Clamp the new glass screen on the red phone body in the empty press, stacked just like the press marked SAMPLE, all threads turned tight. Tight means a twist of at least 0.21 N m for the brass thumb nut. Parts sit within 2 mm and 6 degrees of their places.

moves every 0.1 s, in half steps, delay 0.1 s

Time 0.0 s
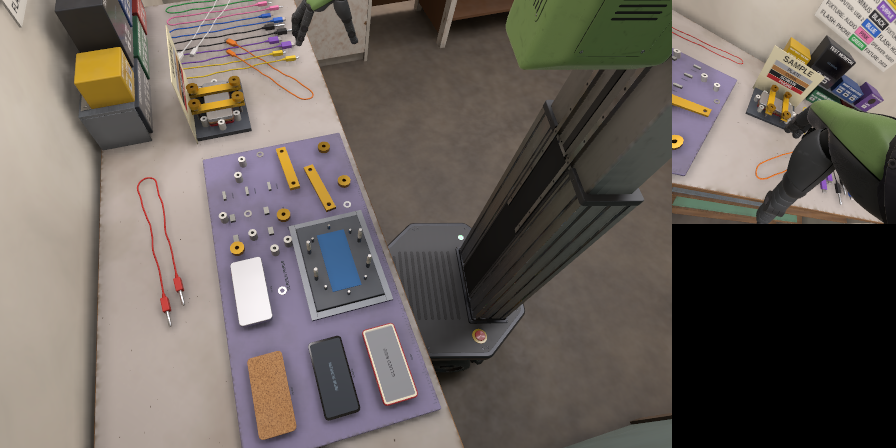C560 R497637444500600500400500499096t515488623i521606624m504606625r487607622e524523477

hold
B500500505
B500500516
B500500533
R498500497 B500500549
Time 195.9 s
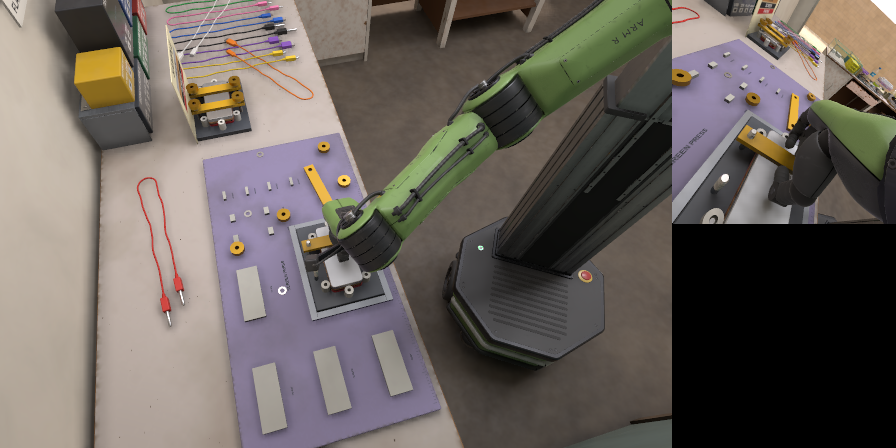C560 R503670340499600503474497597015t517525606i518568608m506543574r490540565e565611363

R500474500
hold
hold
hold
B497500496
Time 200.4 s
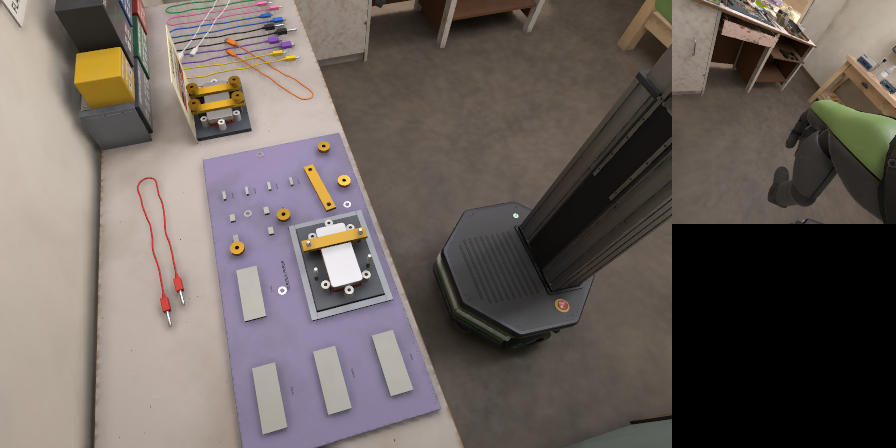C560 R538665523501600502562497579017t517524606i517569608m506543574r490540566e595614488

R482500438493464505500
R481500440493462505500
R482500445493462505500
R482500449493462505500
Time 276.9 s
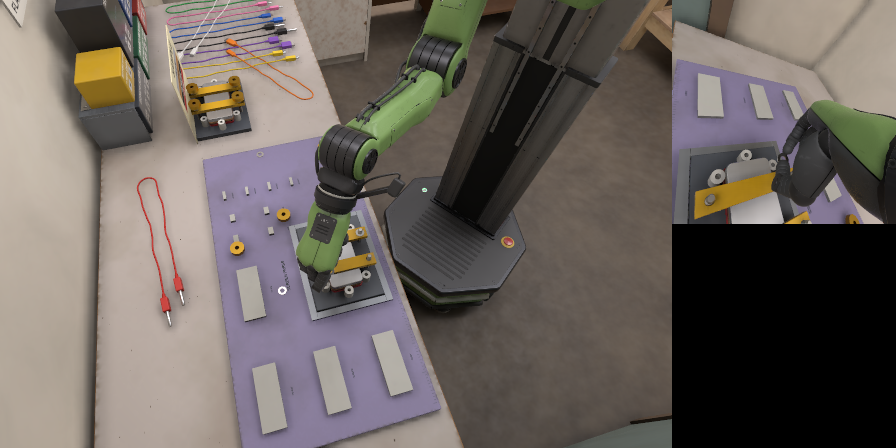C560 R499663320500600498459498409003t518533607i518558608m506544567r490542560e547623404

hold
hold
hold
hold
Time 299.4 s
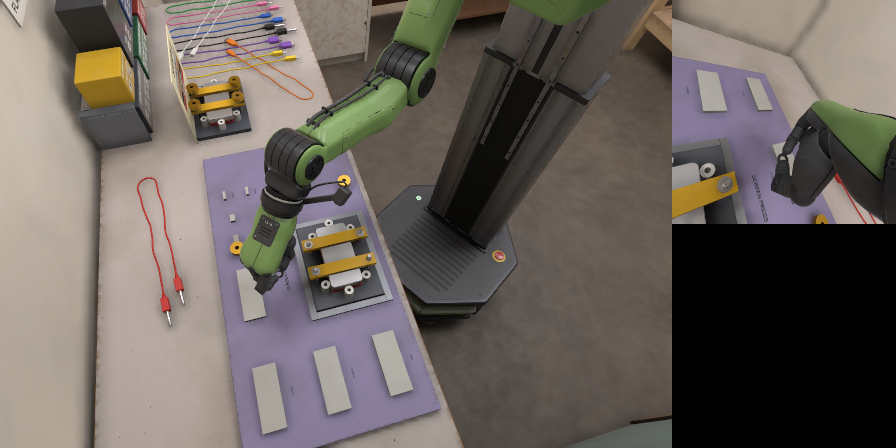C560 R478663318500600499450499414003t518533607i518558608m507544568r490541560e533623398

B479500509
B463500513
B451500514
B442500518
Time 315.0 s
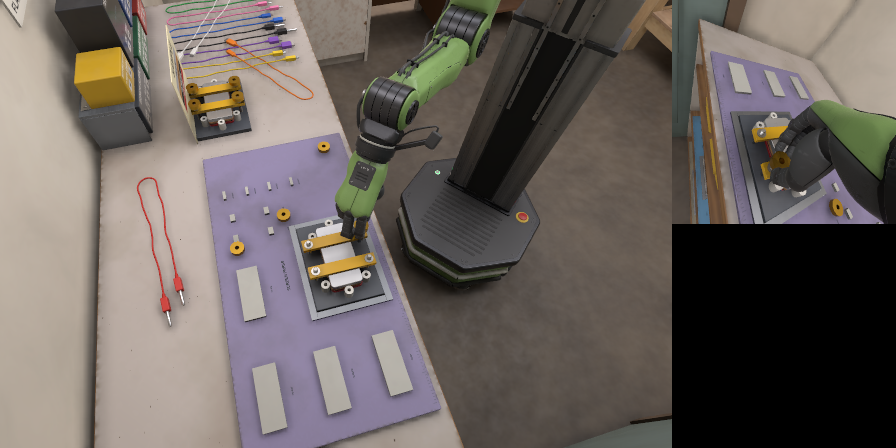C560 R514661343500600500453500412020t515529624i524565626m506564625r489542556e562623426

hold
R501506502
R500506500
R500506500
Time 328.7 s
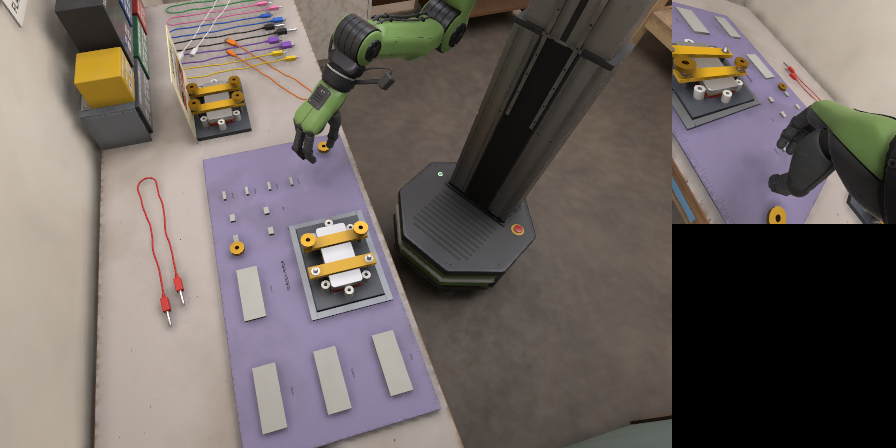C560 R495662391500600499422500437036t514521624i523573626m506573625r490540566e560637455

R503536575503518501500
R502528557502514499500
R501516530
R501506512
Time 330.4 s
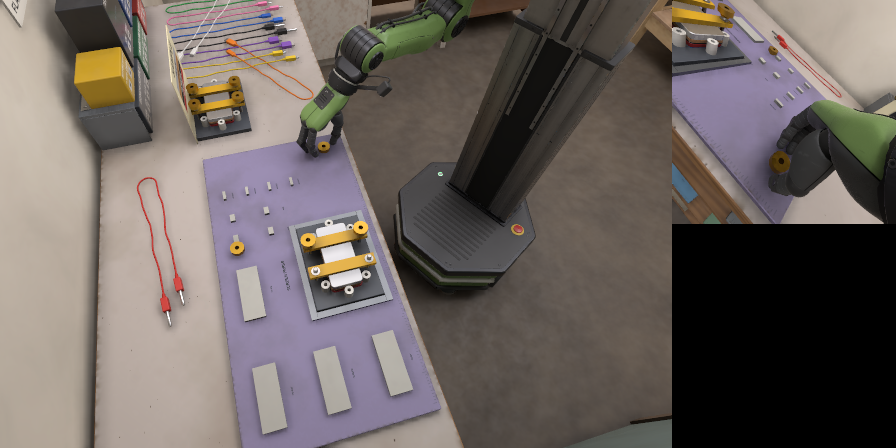C560 R496676403500600500417500445036t514522624i523572626m506572625r490540566e565641470

Rt500505500i500494500m500495500
Rt500504500i500494500m500495500
Rt500504500i500494500m500495500
Rt500499500i500494500m500495500
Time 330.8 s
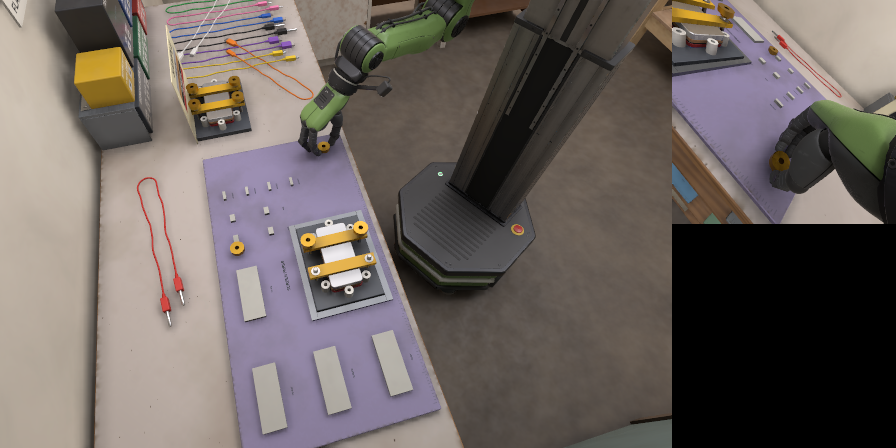C560 R496676403500600500417500445024t515527624i523565626m506566625r490540566e565641470

Rt500499500i500499499m500495500
Rt500504499i500497499m500499500
Rt501511498i500497499m500500499r500501498
Rt501513497i500496499m500499499r500500497
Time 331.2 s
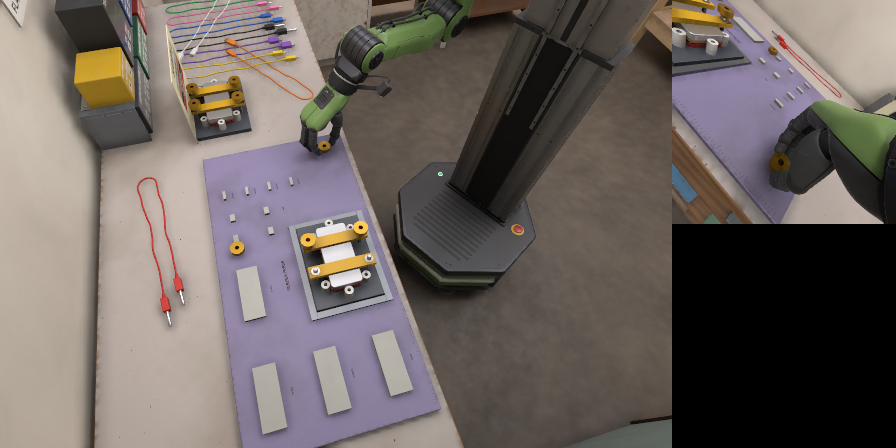C560 R496676403500600500417500445022t515526625i524563625m506563626r490540566e565641470

Rt501509498
Ri499495499m500496499r500500497
Rt501507499r500500497
hold
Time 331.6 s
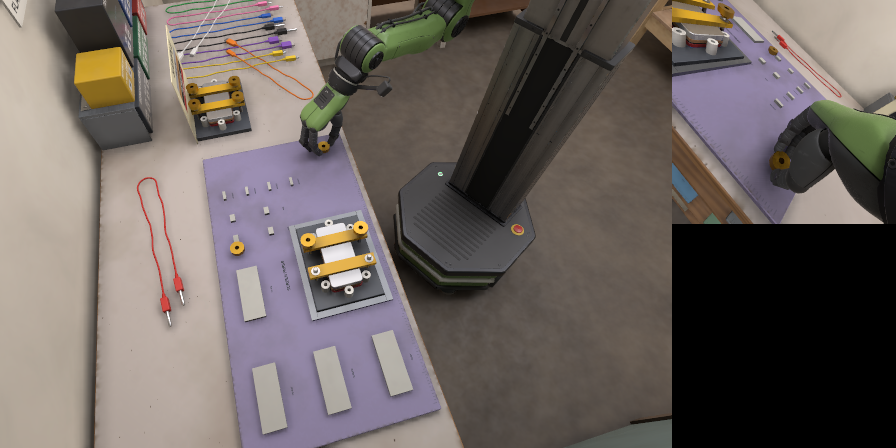C560 R496676403500600500417500445021t515528624i524564626m506564625r490540562e565641470

Rr500500497
hold
R500494500
R500486500r500501499
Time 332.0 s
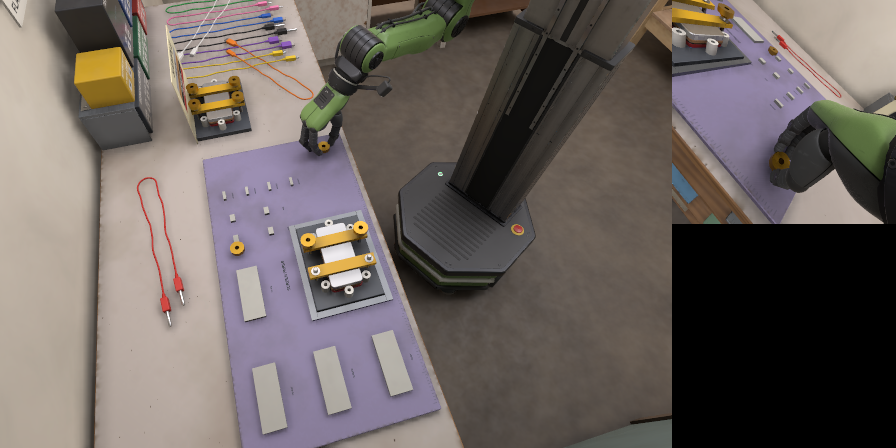C560 R496676403500600500417500445021t515528625i524563626m507564625r490540559e565641470

R500474500
R500464500500502500500
R500448500t502508498r500501499
R500434500500502500500
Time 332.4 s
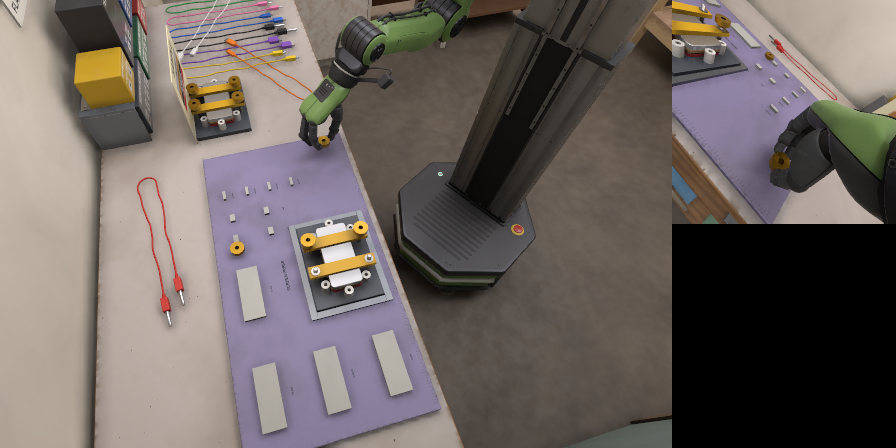C560 R496670403500600500416500445021t515528625i524563626m507564625r490541558e564640470

R500430500
R500436500500502500500
R500460500
hold
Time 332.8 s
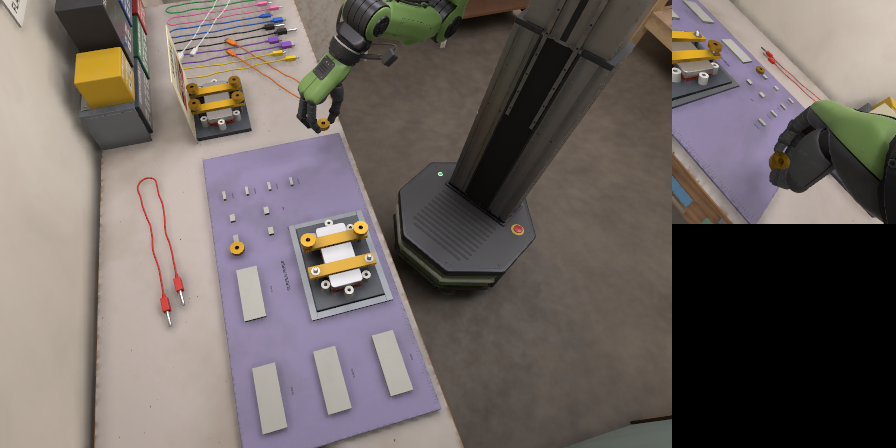C560 R496656404499600500415499447021t516528625i524563626m507564625r490542557e561639468

hold
hold
B502500504
B508500515
B516500531
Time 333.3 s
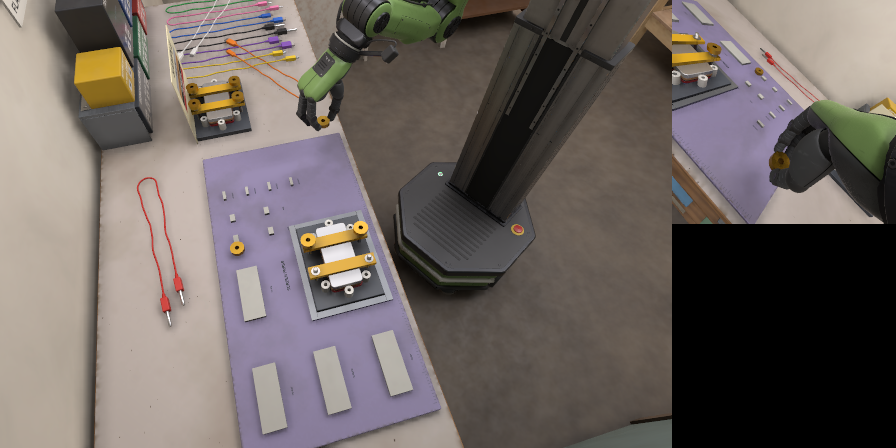C560 R496656403500600500416500446021t516528625i524563626m507564625r490542557e560639467

R498502494 B524501547
B531502560
B535502568
R501500497 B537502571
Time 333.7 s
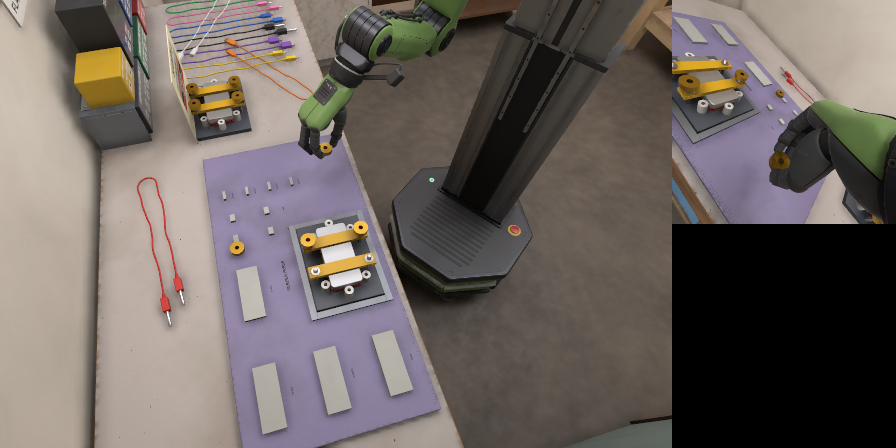C560 R498656380500600500423500436021t516528625i524563626m507564625r490542557e553639451

B536502570
B533502566
B528502556
B522501542
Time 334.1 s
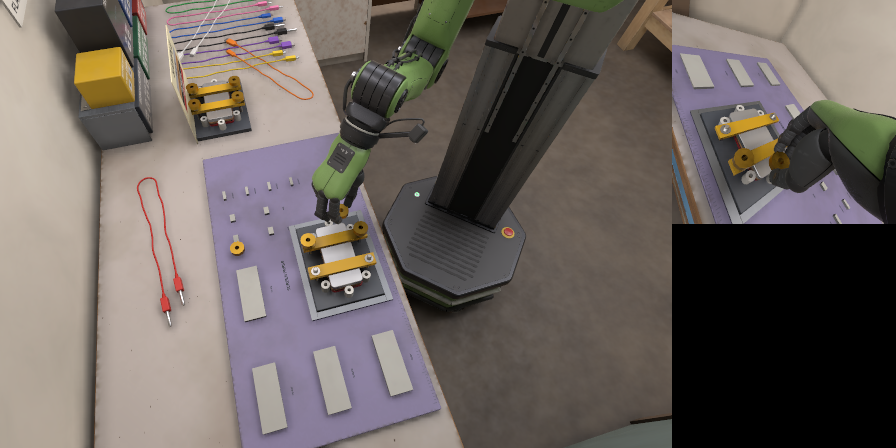C560 R506656344500600500437500422021t516528625i524563626m507564625r490542557e547639425

B514501525
R502498506 B505500510
R500498507
hold
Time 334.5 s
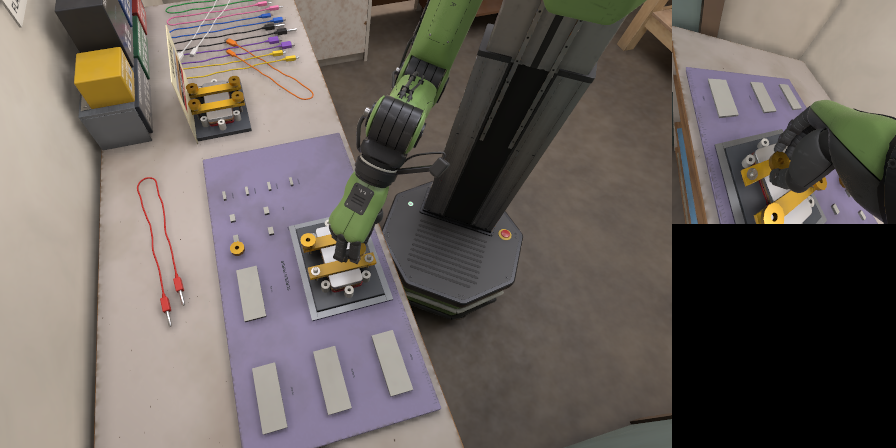C560 R512656329500600500444500417021t516528625i524563626m507564625r490542557e545639413

hold
hold
hold
hold
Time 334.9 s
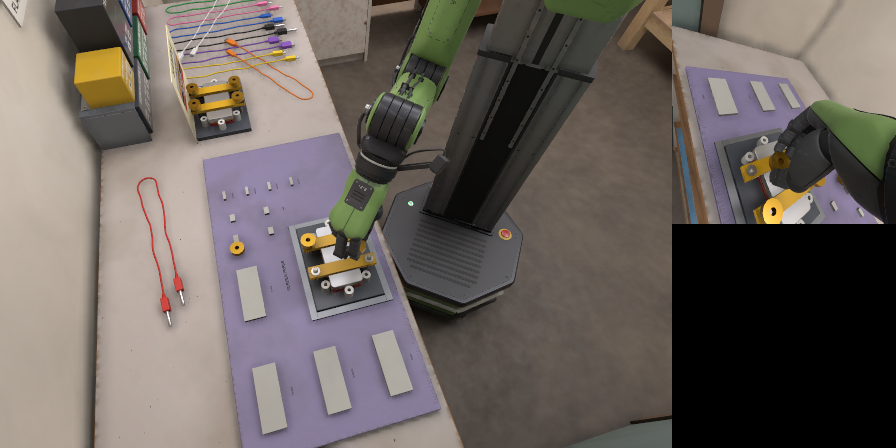C560 R512656330500600500444500417021t516528625i524563626m507564625r490542557e545639414

Rt500508498
hold
hold
R492498496500502500500
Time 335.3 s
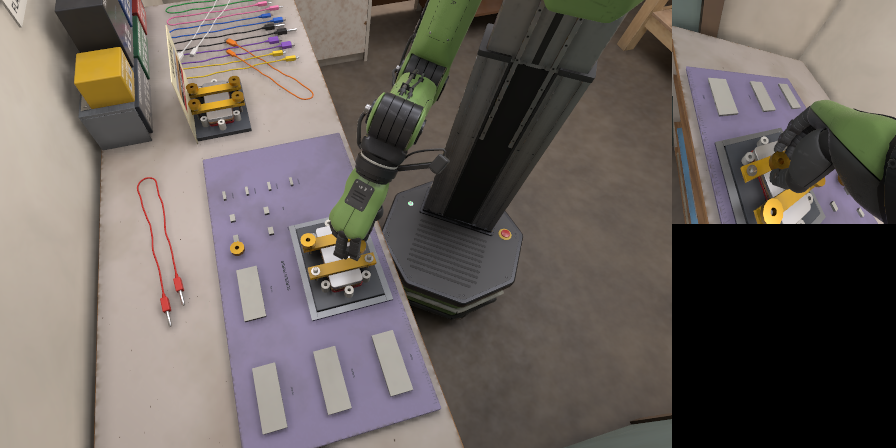C560 R512656330500600500444500417021t515528624i524563626m507564625r490542557e545639414

R483496492500506500500
R468494488500510500500
R453498481500514500500
R436502474500516500500
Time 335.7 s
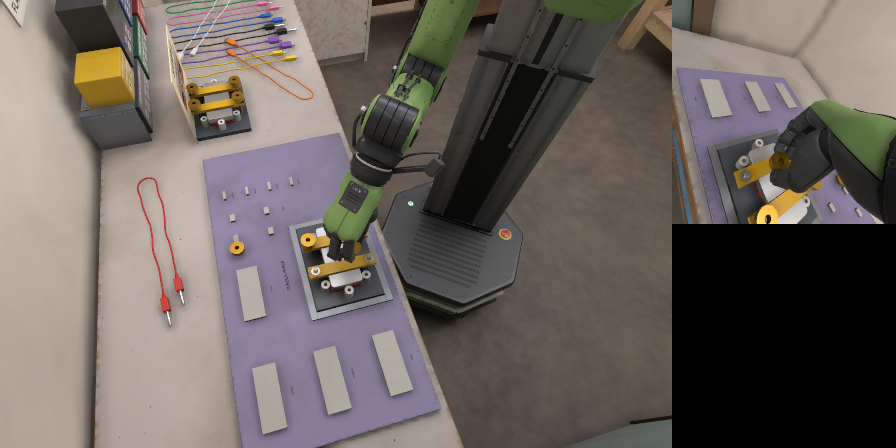C560 R509655329500600500441500419021t515528624i524563626m507564625r490542557e543638412

R426512470500518500500
R441520477500514500500t501509498i499495498m500496498
R462526487500508500500t501510498i499494498r500501499
R483518497t501511497
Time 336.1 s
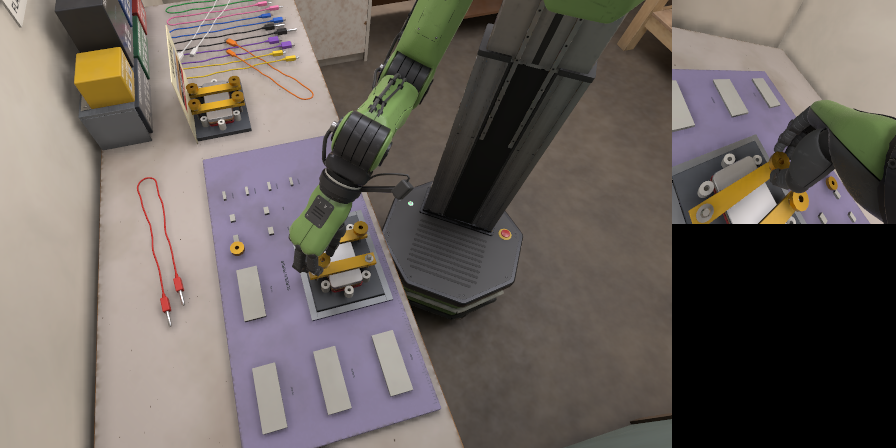C560 R496658323500600500432500426021t515528624i524563626m507564625r490542557e535634407

Rt501508498i499496499m500497499
hold
Rr500500501
R500500500i499495499
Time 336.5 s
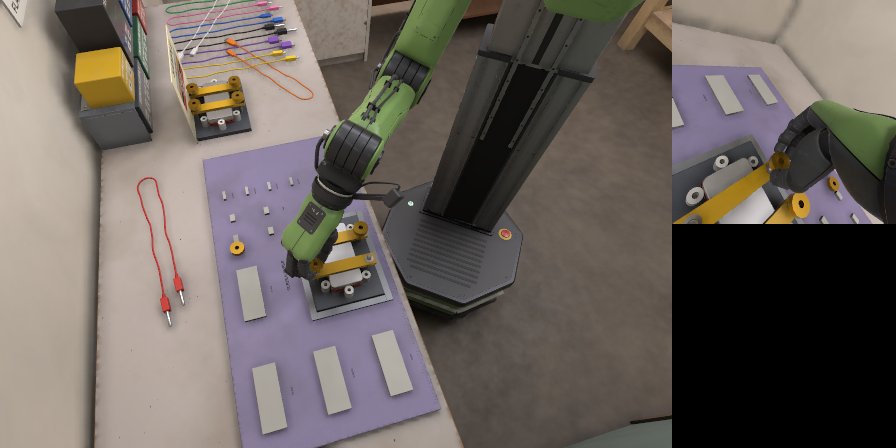C560 R494660323500600500431500427021t515528624i524563626m507564625r490543556e535633407

hold
hold
R500502500
R500504500
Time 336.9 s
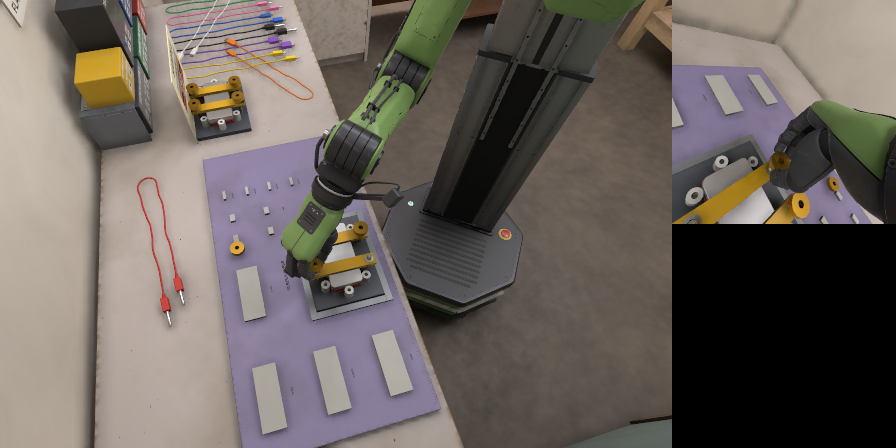C560 R494660323500600500431500427021t515528624i524563626m507564625r490543557e535633407

R500506500
R502506499
R503506501
R501504502
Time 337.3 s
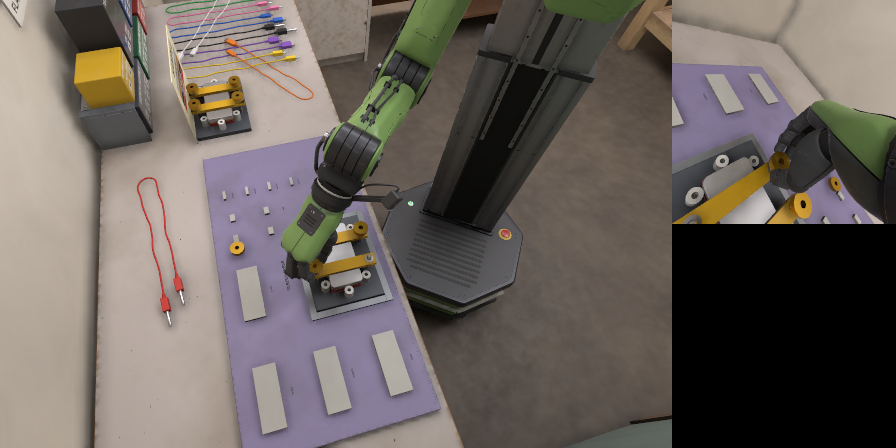C560 R494661322500600500431500427021t515528624i524563626m507564625r490543557e535633407

R500504500
R500506500
R500506500
R500506500
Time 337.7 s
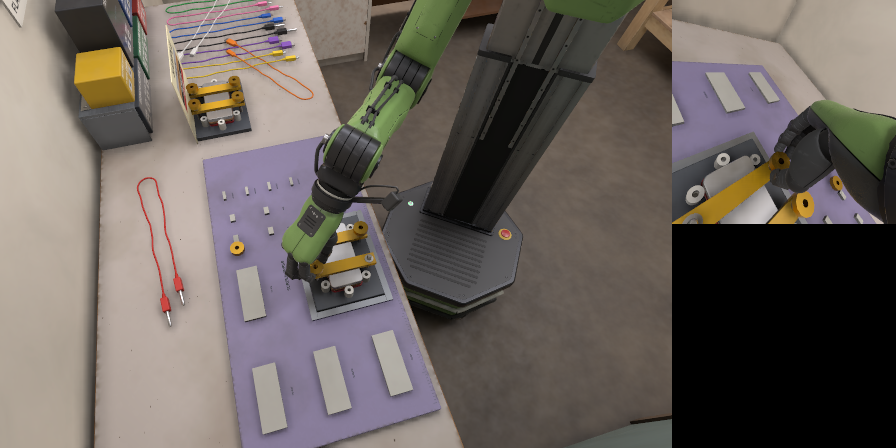C560 R494662323500600500431500427021t515528624i524563626m507564625r490543557e535634407

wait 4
Rt501504499i500498499m500499499
Rt500499500i500499500m500499500
Rt500498500i500502500m500502500
Rt500497500i500503500m500503500
Rt500497500i500504500m500504500
Rt500495500i500508500m500506500r500499502
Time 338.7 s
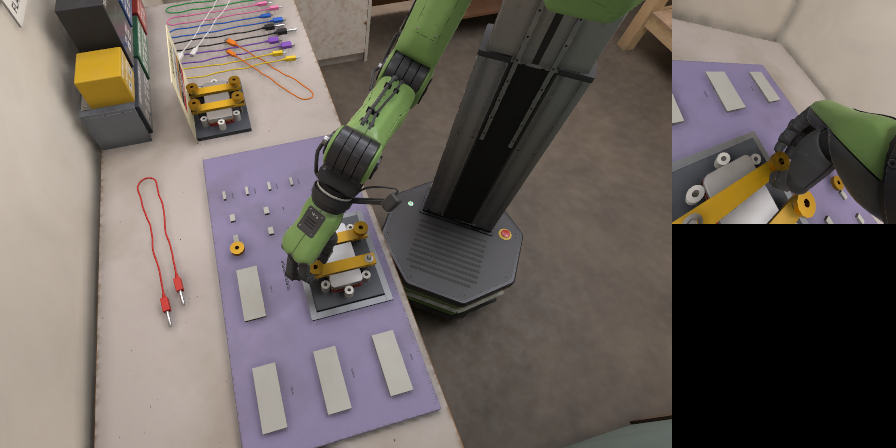C560 R494663323500600500431500427025t515525624i524565626m507565625r490543557e535634407

Rt500498500i500506500r500499505
Rr500498506
Rr500499505
Ri500499500r500499504
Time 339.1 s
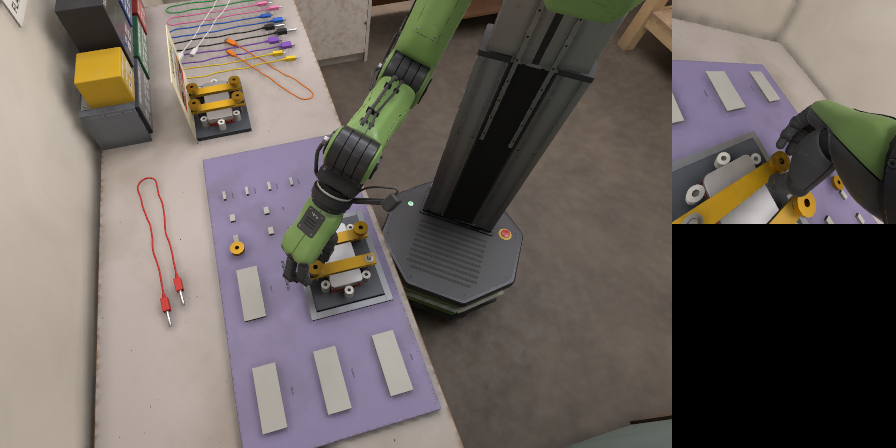C560 R494663323500600500431500427034t515522624i524572626m507571625r490542561e535634407

hold
hold
R500494500
R498486501r500500501
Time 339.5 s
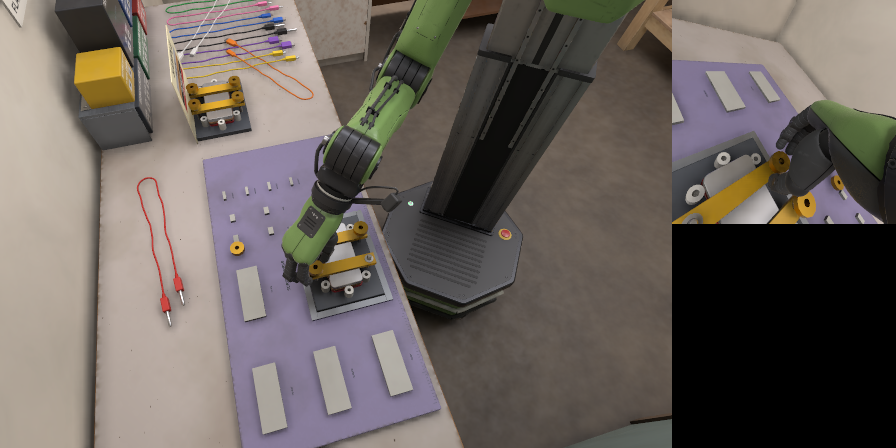C560 R494663323500600500431500427034t515522624i524571626m507571625r490541565e535634407

R487480506500506500500
R470478513500512500500t500499500i500501500m500501500
R449480525500520500500
R434482531500528500500
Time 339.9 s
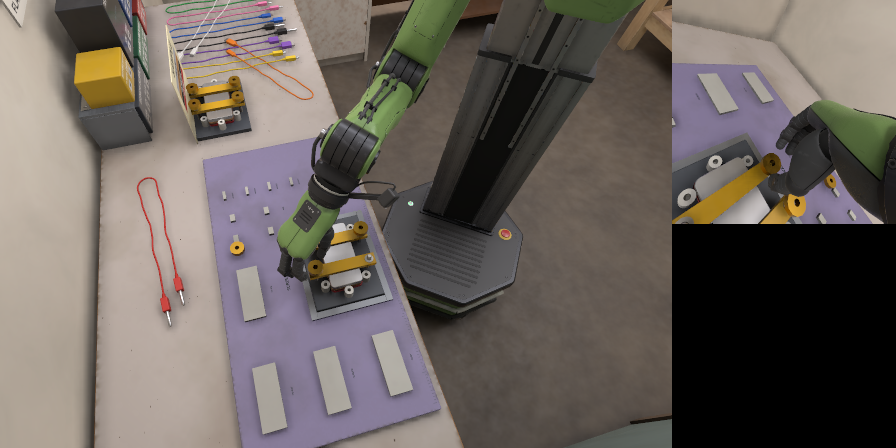C560 R491660324500600500428500430034t515522624i524571626m507571625r490541566e533633407

R421486537500532500500
R417494538501532502500
R416508540501532502500
R416524540500530500500
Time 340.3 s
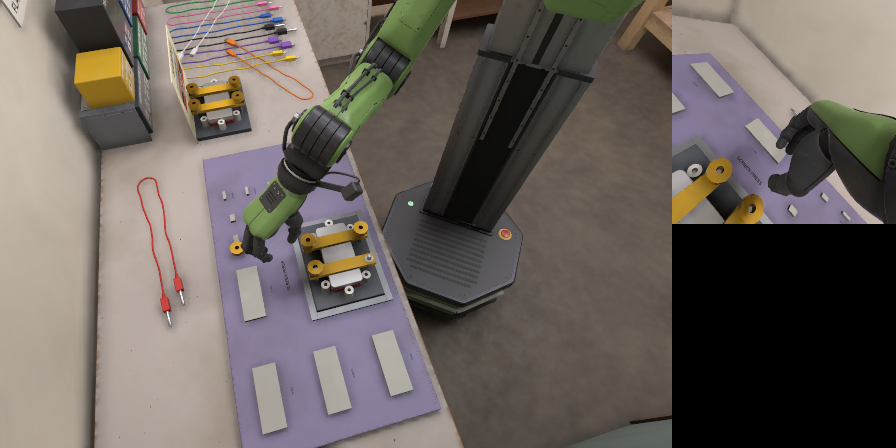C560 R476657331500600500415500447036t515521624i524572626m507572625r490541566e524629410

R424540537498526501500
R433550533500520500500
R450548527500514500500
R462536519498510501500
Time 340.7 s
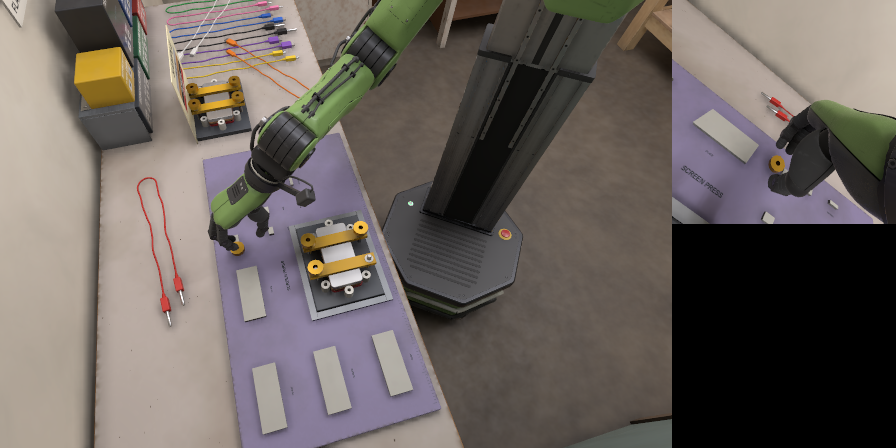C560 R460665338500600500407500464036t515521624i524572626m507572625r490541566e518626413

R481520511
hold
hold
hold
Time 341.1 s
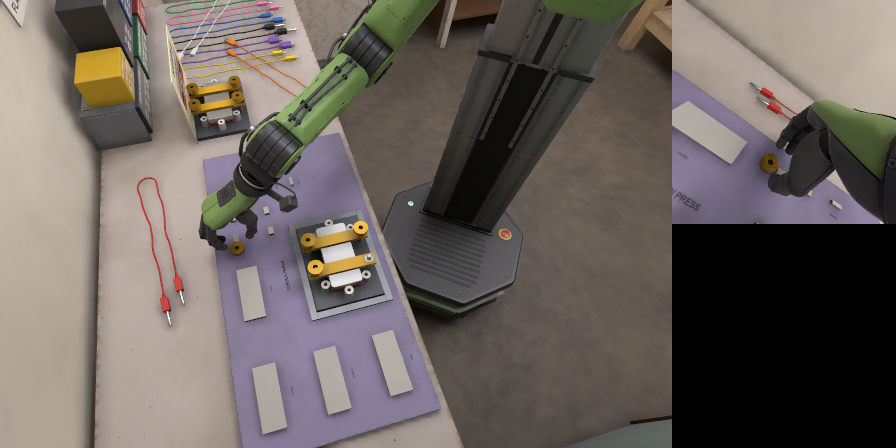C560 R455670341500600500405500468036t515521624i524572626m507572625r490541566e516625413

hold
R498512494500496500500
R498524487500492500500
R499530488500492500500
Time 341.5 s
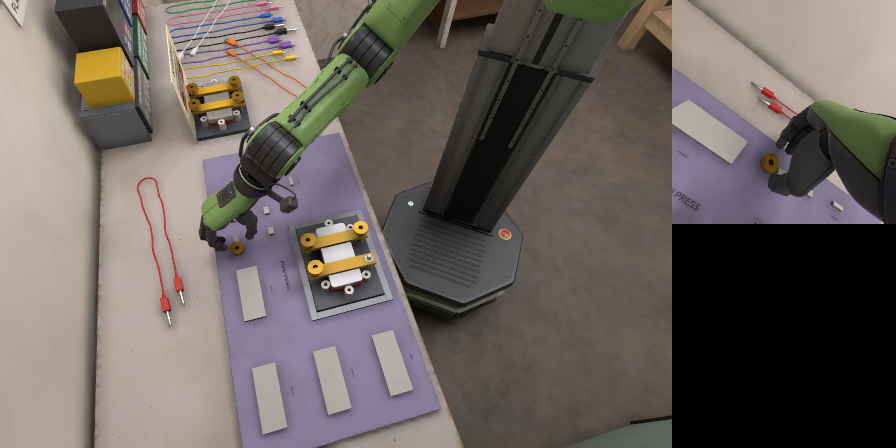C560 R455671340500600500406500466036t515521624i524572626m507572625r490541566e516625413

R499526496500494500500
R500516500
hold
hold
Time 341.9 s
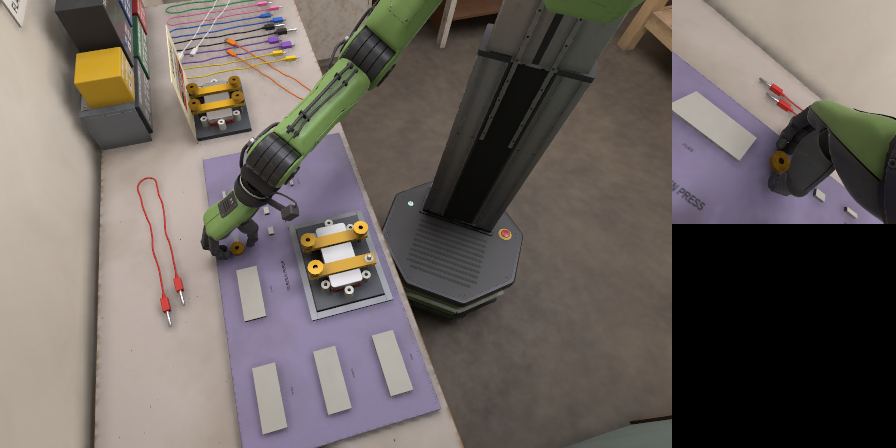C560 R455676339500600500407500463036t515521624i524572626m507572625r490541566e517625411

Rt500505500i500494500m499496500
R500500500t500506500i500493500m499495500
Ri500493499
Rt500505500i500493499m500495500
Rt500504500i500494500m500495500
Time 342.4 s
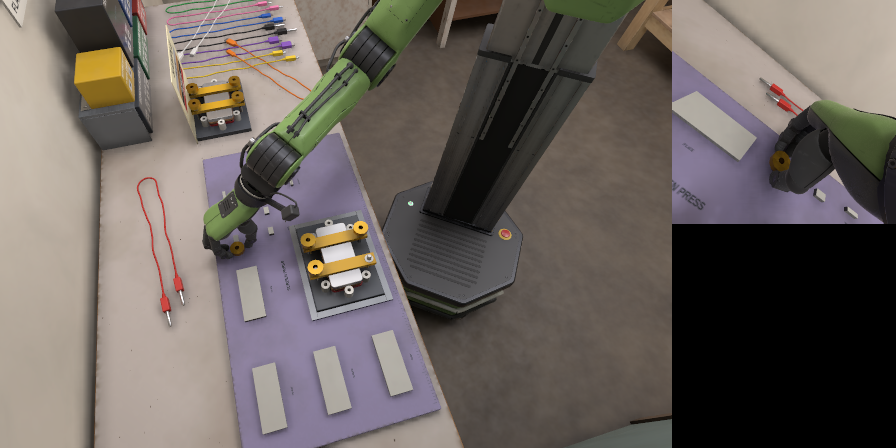C560 R455676339500600500407500463025t515526624i524566626m506568625r490541566e517625412

Rt500499500i499500500
Rm500495500
Rt500505499i499496499m500499500
Rt501511498i500493499m500499499r500500498
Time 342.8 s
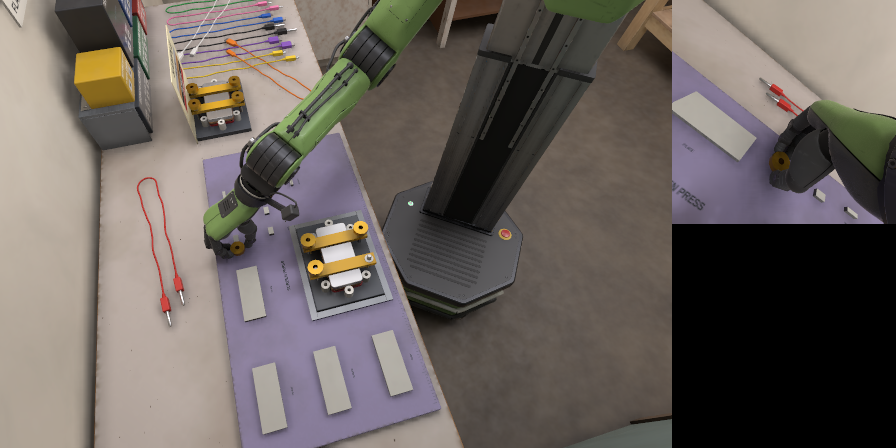C560 R455676339500600500407500463023t515526625i524564626m506563625r490541566e517625412

Rr500500497
Rm500498499
Rr500500497
Rr500500497
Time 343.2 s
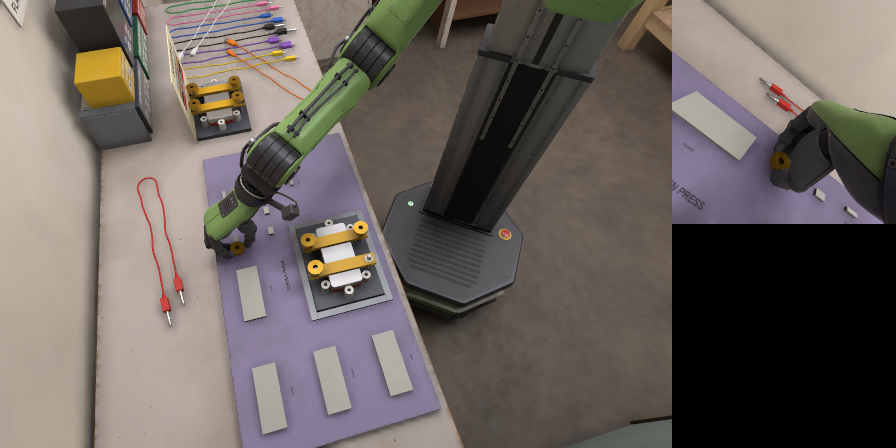C560 R455676339500600500407500463021t514528625i525563626m506564625r490541563e517625412

hold
Rr500500497
hold
R500494500
R500486500500502500500t502509498i498494498r500501498
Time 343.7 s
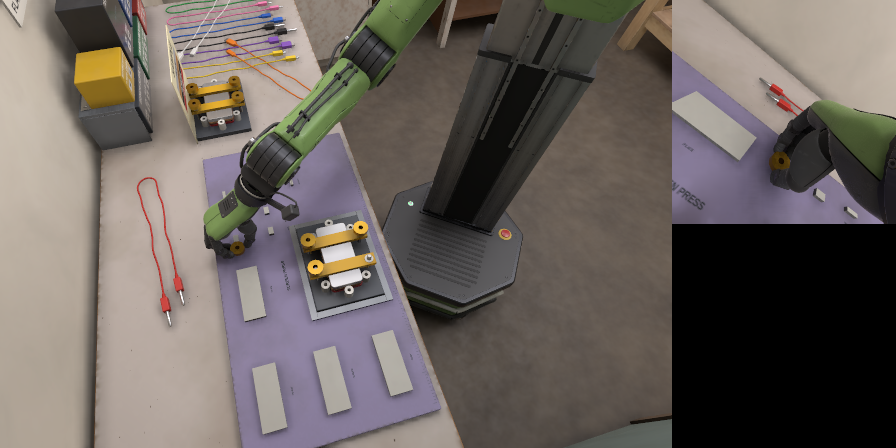C560 R455676339500600500407500463021t514528625i525563626m506564625r490541559e517625412

R500474500
R500462500500504500500
R500446500501506502500
R500434500501506502500
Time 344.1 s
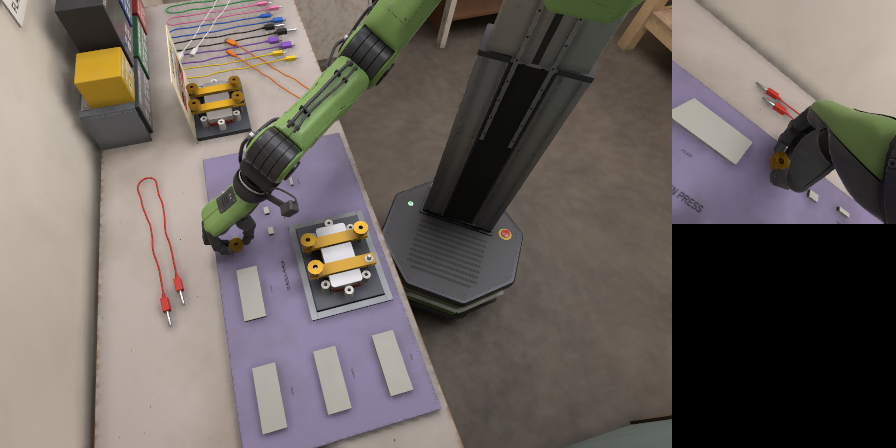C560 R455671339500600500406499465021t515528625i524563626m506563625r490542558e517625412

R502430499501506502500
R502436499502506499500
R499460498
R500486500500502500500
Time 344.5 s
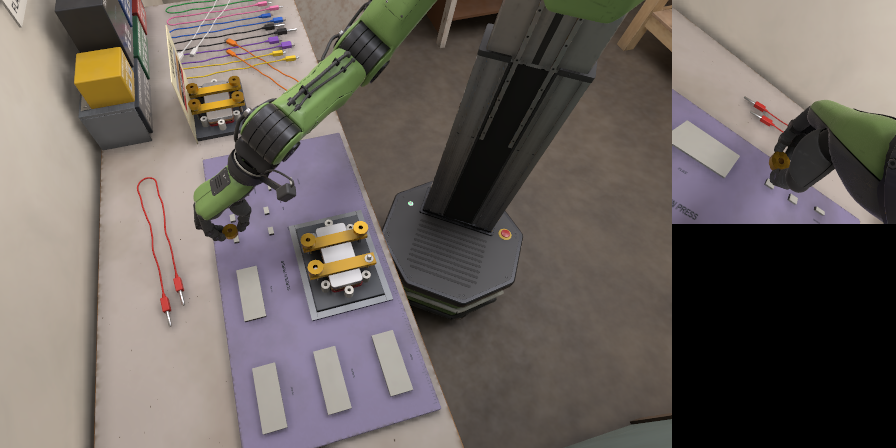C560 R455657339499600500405499469021t515528625i524563626m506563625r490542557e514622411

R500500500500500500500
R500500500
hold
B493500506
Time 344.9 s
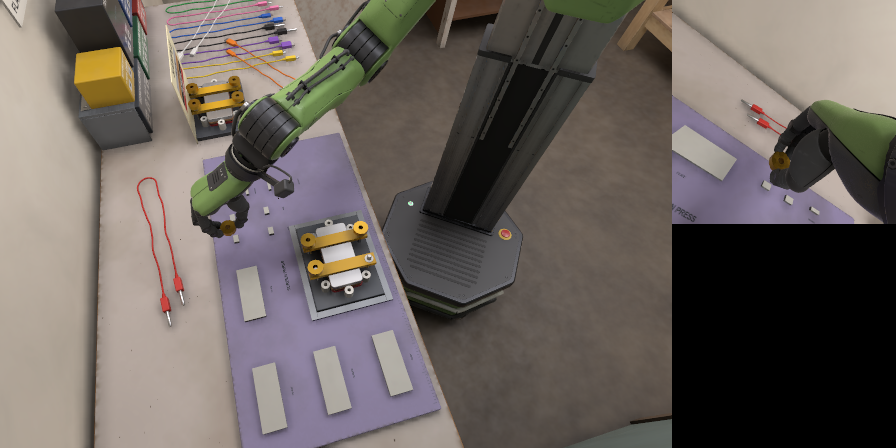C560 R455656339499600501405499469021t515528625i524563626m506563625r490542557e514622411

B481500518
B466499531
R506492505 B454498543
B445497551
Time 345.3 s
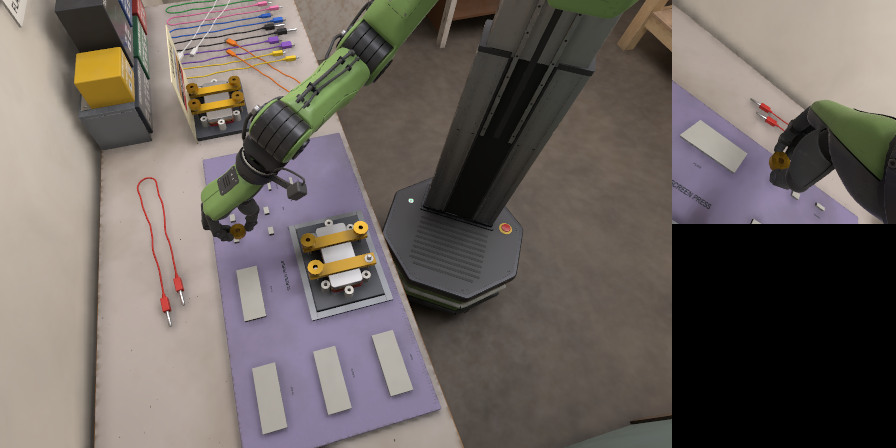C560 R461656338499600501406500465021t515528625i524563626m506563625r490542557e517622413

R504496502 B438497557
B435497559
B435497559
B439497557
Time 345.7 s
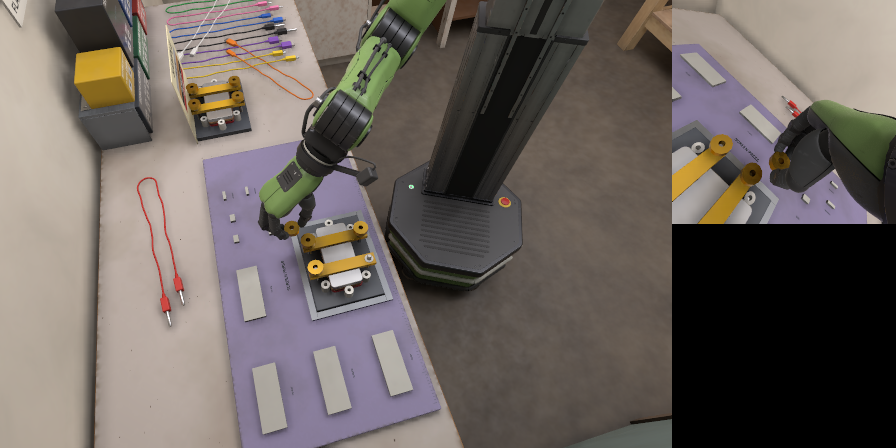C560 R486656339499600501413499451021t515528625i524563626m506563625r490542557e529622422

B445497551
B455498542
B468499529
R498504497 B482499516
